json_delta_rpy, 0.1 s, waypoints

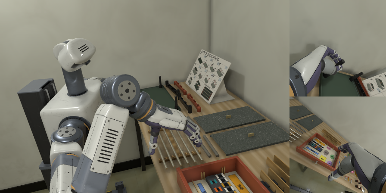R 411 -325 1184, 5 3 -100, 95 29 6, 96, tips 15 -12 123, 21 106 124, 4 106 125, -13 107 122, -28 104 102. L 137 872 903, 90 42 -12, 42 -91 -4, 10, tips 15 -35 124, 24 -61 125, 6 -60 125, -10 -43 56, -22 -42 51. Base. Camera 411 -841 1572, -10 90 -42, 99 6 -11

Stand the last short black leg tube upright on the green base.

{"right": {"position": {"x": 0.0, "y": 0.1, "z": 0.0}, "rotation": {"roll": 0.2, "pitch": 0.0, "yaw": -0.4}}, "left": {"position": {"x": -0.1, "y": -0.1, "z": -13.4}, "grip": 0.00, "thumb": {"thumb_x": 0.3, "thumb_y": -16.2, "thumb_z": -5.2}, "index": {"index_x": -1.8, "index_y": 8.8, "index_z": -2.8}, "middle": {"middle_x": -0.4, "middle_y": 8.0, "middle_z": -3.5}, "ring": {"ring_x": -0.1, "ring_y": -0.2, "ring_z": -0.3}, "little": {"little_x": 0.4, "little_y": 0.0, "little_z": 0.0}}, "base": {"forward": -0.1, "left": 0.2, "turn_left": 0.0}}
